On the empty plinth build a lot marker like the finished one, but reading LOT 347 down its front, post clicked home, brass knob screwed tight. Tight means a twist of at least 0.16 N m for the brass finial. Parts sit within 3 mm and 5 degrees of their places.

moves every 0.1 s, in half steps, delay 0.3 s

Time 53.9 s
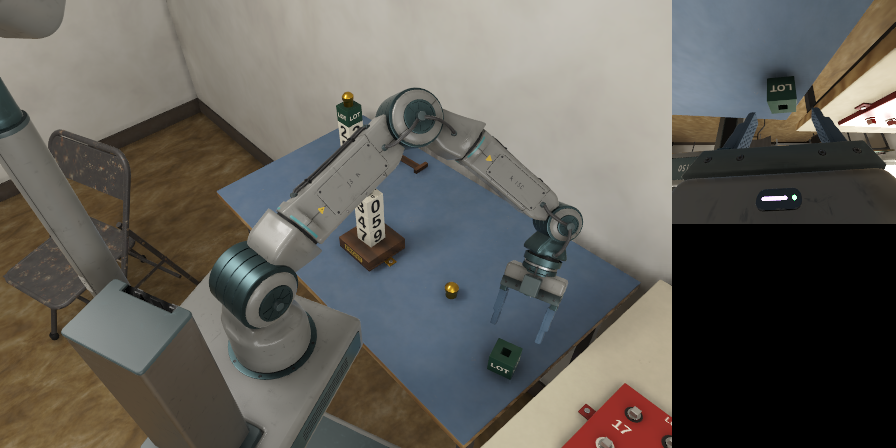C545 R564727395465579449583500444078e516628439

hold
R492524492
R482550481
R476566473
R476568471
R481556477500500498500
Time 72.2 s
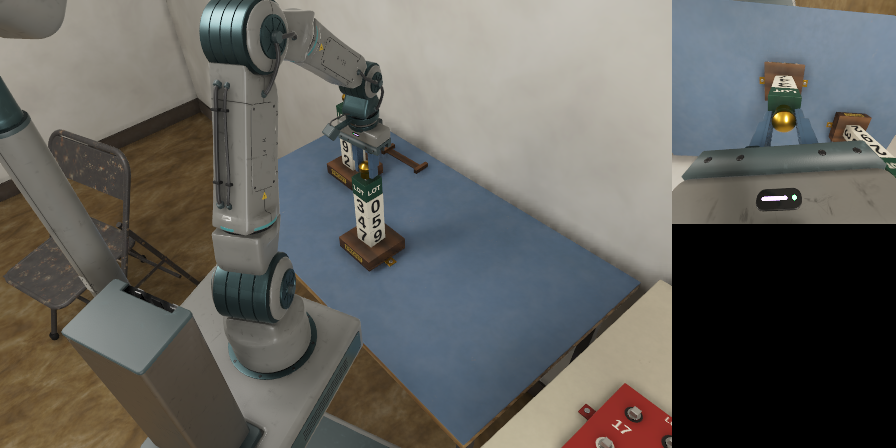C545 R496686478499600500443499582031e458575419

R494502500500606502500
R494502500500606502500
R493502502500604502500
R493502502500604502500
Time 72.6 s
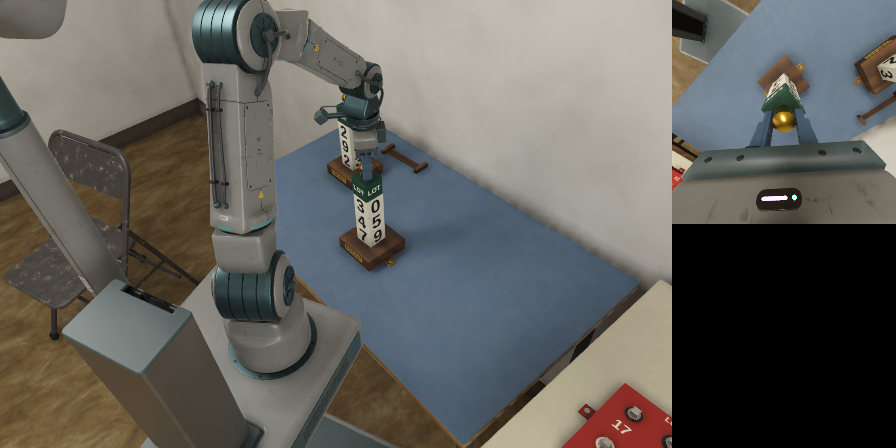C545 R496686478499600501515499599031e455575420

R495502503500606502500
R495502503500606502500
R495502503500604502500e472508520
R495502503500604502500
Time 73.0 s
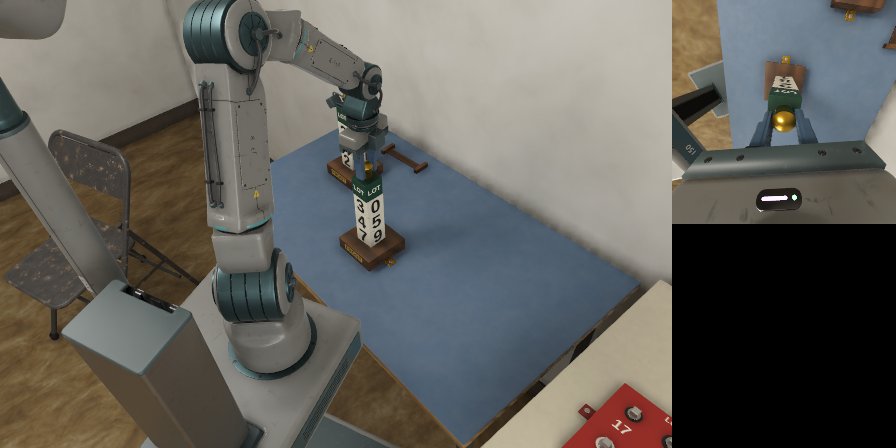C545 R496686478499600501573500569031e452575422

R497502503500606502500
R497502503500600502500
R497502503500572502500
R499502504500542502500
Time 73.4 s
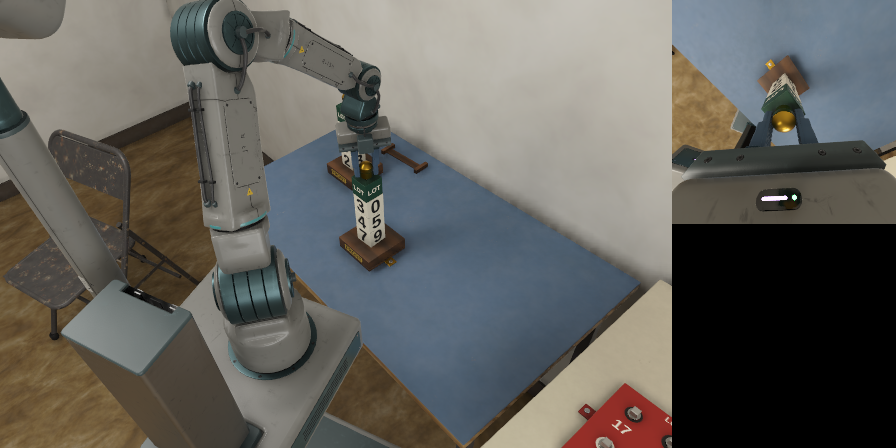C545 R495686478500600501600500499031e447577425

R499502504500518502500
hold
R499502504502500500500
hold
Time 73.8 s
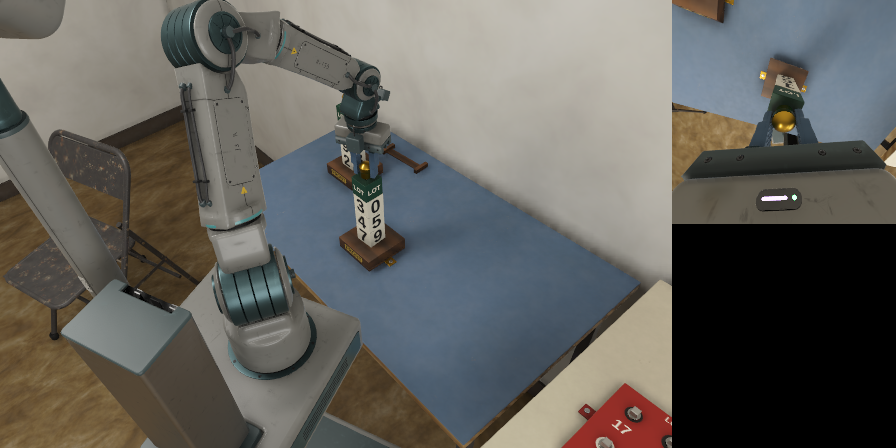C545 R495686478500600500585500447031e443578428

hold
R499500504502504500512
R499498504502502500500
R500498502500480500500
R500498500500450500500
